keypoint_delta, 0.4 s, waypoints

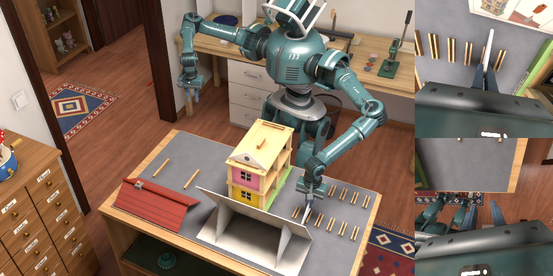R -142 1133 1614, 0 100 0, -97 0 25, 30. L 323 1324 1114, 1 100 0, -87 1 50, 5. Base. Camera 1419, -4 65 76, 100 6 0

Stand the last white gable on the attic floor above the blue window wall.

R500500500 L487360538508501505488501498 B500500500
